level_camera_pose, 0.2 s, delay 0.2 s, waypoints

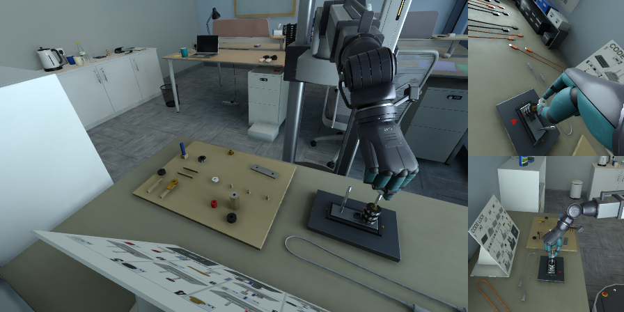R 279 318 302, 9 100 2, 5 1 -100, 0, tips 15 34 122, 16 62 122, 7 33 73, -8 29 67, -17 31 59. Base. Camera 443, -3 59 81, 100 6 0
R570580325509600502505501400000t500500500i500500500m500500500r500500500l500500500 B500500500

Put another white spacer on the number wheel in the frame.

R570581325509600502504501400000t501508498i501494499r500500498l501500502
